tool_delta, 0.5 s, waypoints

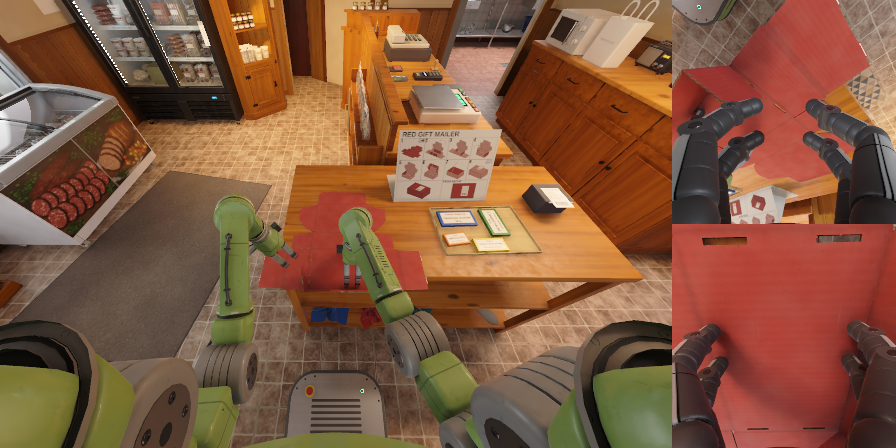R 55 728 380, 0 100 0, -1 0 -100, 119, tips 19 -68 147, 18 68 147, -18 68 147, -18 -68 147. L -165 612 368, 22 96 19, -70 2 71, 39, tips 18 28 147, 18 -28 146, -18 -28 146, -18 28 147. Base. Head 0 52. Camera 1604, 0 78 62, 100 0 0

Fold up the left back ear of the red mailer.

R501503508516500500486t499499499i500495501m500496501r500502501 L474550518518494463501t500500500i500499501m500500500r500500500 B500500500
